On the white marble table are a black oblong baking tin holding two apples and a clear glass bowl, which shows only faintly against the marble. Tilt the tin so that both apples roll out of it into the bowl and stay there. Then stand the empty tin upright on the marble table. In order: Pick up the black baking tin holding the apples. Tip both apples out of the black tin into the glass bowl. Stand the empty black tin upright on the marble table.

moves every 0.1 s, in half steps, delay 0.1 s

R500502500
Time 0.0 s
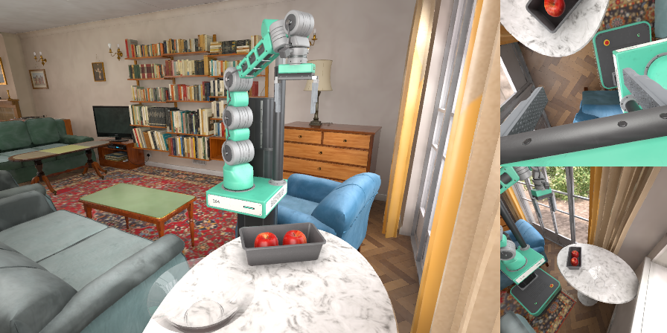C517 R538525483500600500409500542110e487498550

R500498500
R500486500e503484496
R500470500e502466498
R498452500e503452496
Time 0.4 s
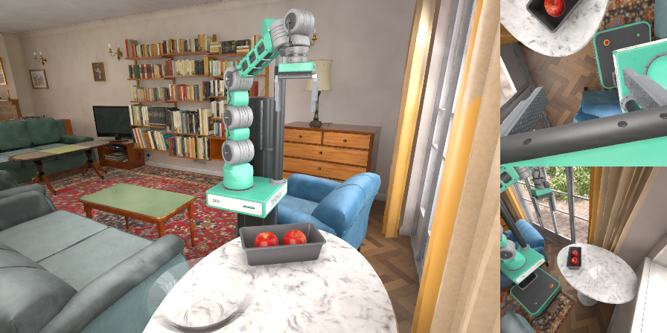C517 R538524483500600500409500542110e487497550

R498442502e505450493
R500446500e505452493
R500450500e505452495
R500458500e502452498
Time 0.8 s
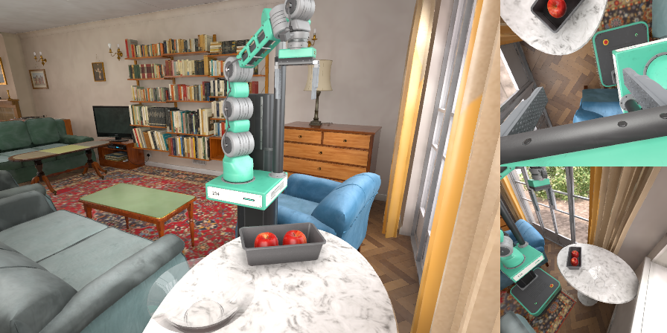C517 R538514483500600500409500542110e487488549

R500454500e502452498
R500456502e502452498
R500458500e502452498
R500468500e498452502
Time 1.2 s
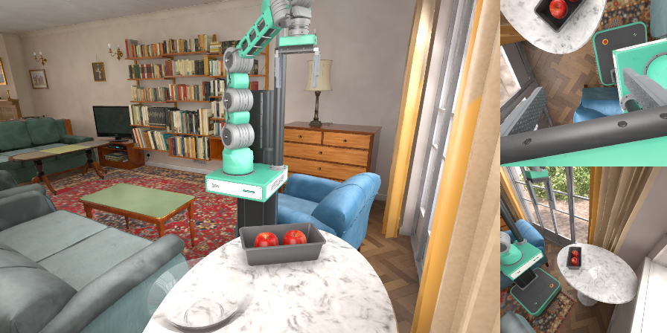C517 R538504483500600500409500542110e487479549

R498482500e500468502
hold
hold
hold
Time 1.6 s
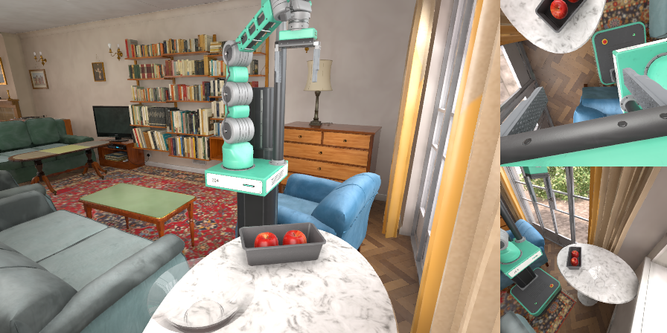C517 R537501483500600500409500542110e487472550

hold
R498516489500506500460
R496534475502512500460
R491560456502520502460
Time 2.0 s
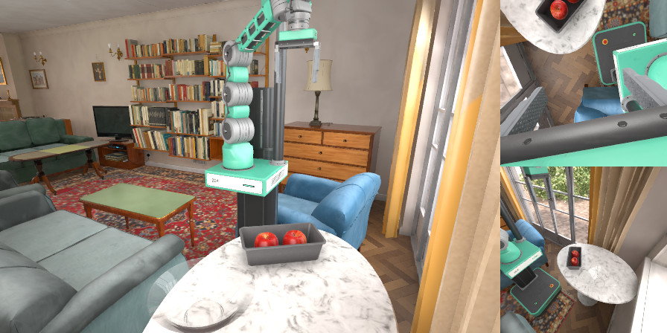C517 R537502482500600500410500544110e487473550

R490576441504528503500
R488590431504532503460
R488594427504532503460
R486598427501532504460
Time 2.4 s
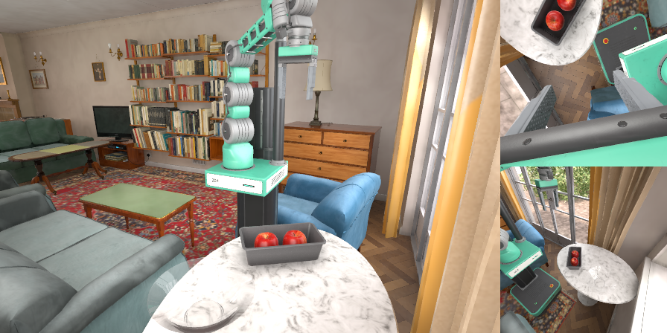C517 R535516471499600503419497559080e489473546

R486600427501532504460
R486600429502532502462
R488600429504530503500
R488600429502530502500
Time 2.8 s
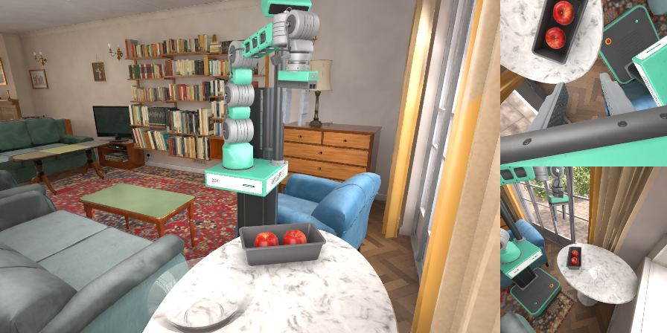C517 R533534457497600506433494574044e493475537

R488602427502528502500
R488602429502528502500
R490602431504528503500
R492602432502528502500
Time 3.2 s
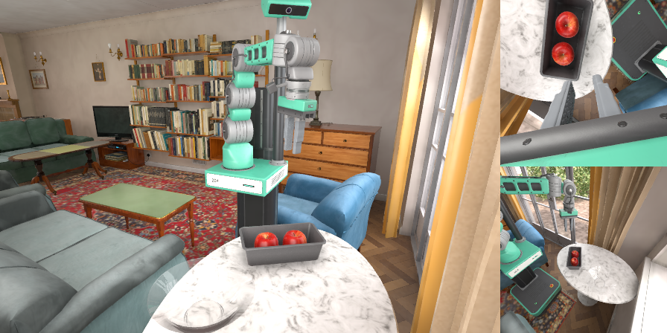C517 R531550445496600509447491584028e497479525

R489604433502526502500
R489604435502526502500
R489604437504526501500
R491606437504526501500
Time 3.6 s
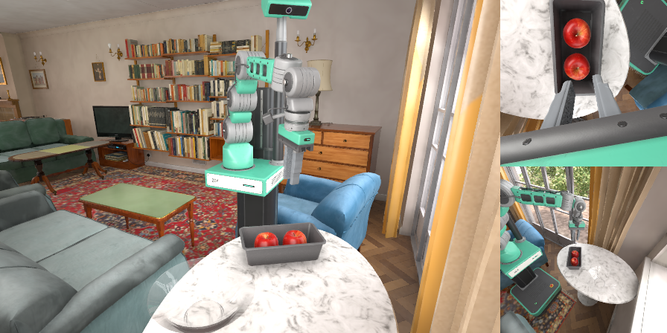C517 R528572431496599512464487593028e500487511

R490608439504526501500
R492606444502524502500
R491598448502522502500
R493578460500516502500
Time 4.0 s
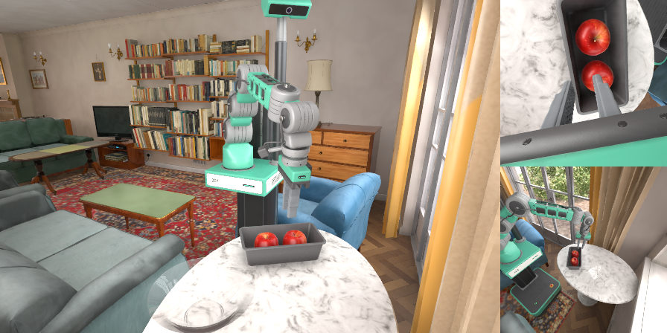C517 R526591421497599516480484597028e501499497

R497554473500510502500
R498530486
R499514494500502500500
hold
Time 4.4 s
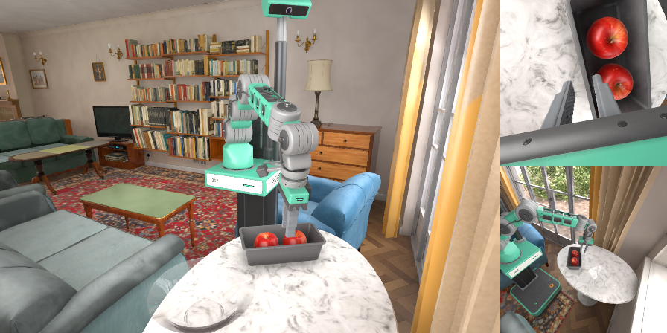C517 R526601416497598517486483598028e502508490

hold
hold
R501516506
R500532510
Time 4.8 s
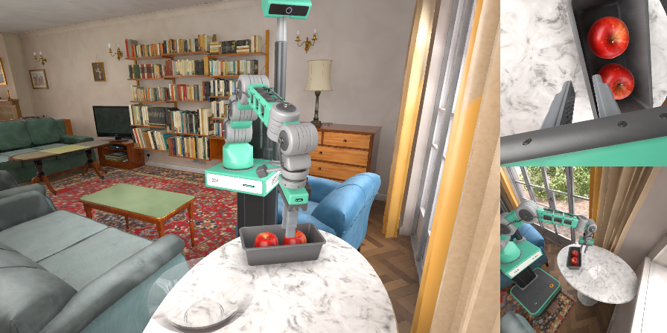C517 R526601416498599517487483598028e502508490

R501558516
R499574516
R499582518
R500574514498500500500
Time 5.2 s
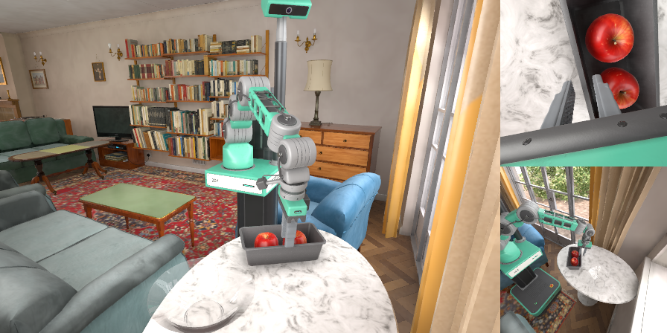C517 R526611419498598517487483598028e503509489

R500562512
R499550508498500500472
R499536506
R499526504
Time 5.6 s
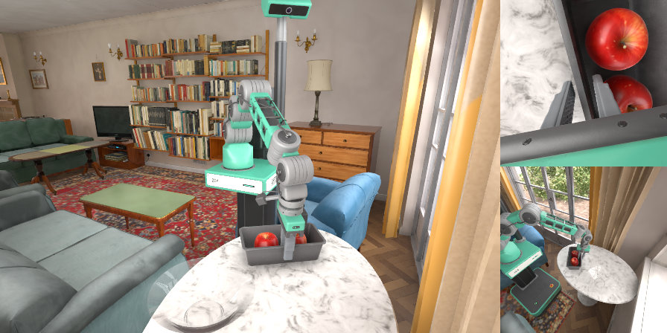C517 R525622421498599517487483598028e503512488

hold
R500506502
hold
hold
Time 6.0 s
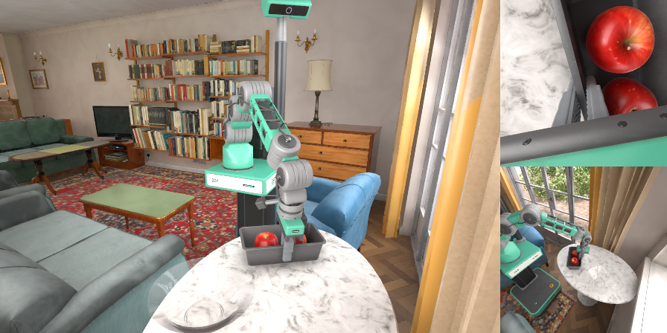C517 R525625421498599516487484598010e504513488

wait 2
R500488500
R500472500
R500446498496500499500
R501428496492500499500
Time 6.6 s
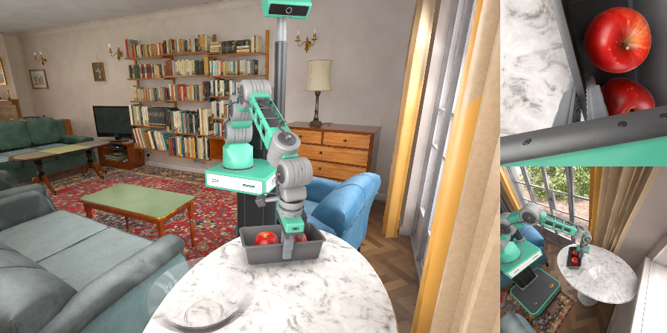C517 R525622421498599516487484598010e503512488

R501422496490500498500
R501432496492500499500
R500458498494500499500
hold
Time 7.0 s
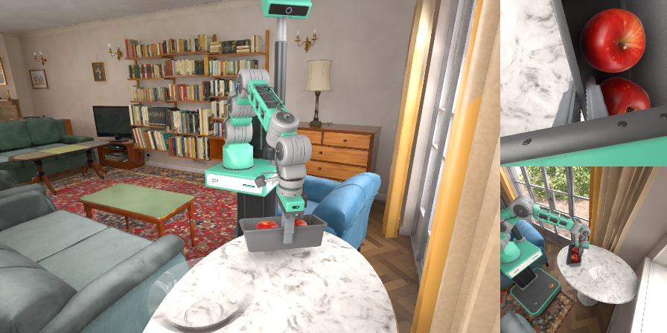C517 R526609420499600509486491599010e502503494

hold
R500498502504500501500
hold
R500496500504500501500
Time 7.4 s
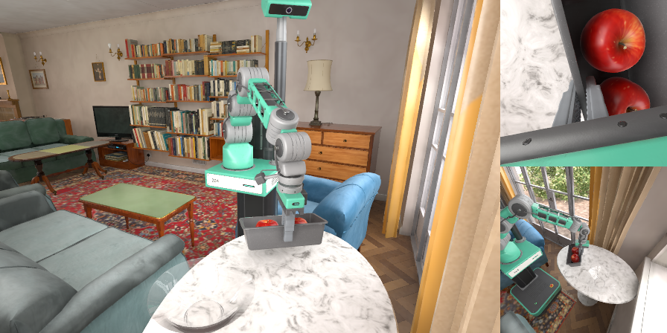C517 R526608420499600508486492599010e502502496

hold
hold
R498498502
R496486497500500500500
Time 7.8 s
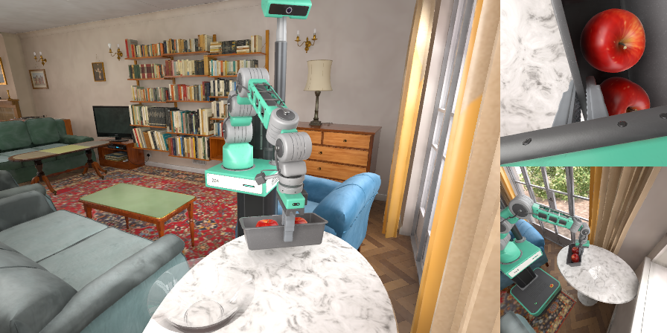C517 R526608420499600508486492599010e502502495

R493468491492500501500
R480444472482500499500
R462430453472500497500
R439428429467502494500
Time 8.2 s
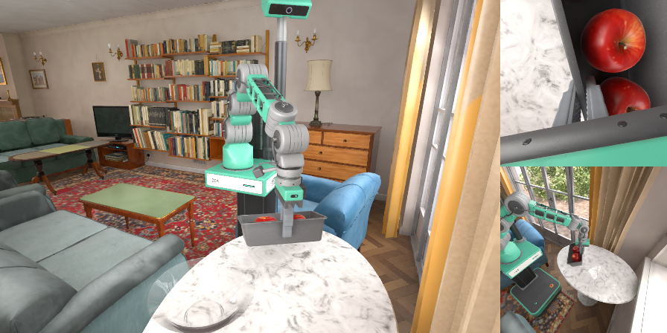C517 R524602417500600500486500599010e501499498

R426436414463502493500
R421448407462500495500
R417458404460500495500
R416464402460500495500
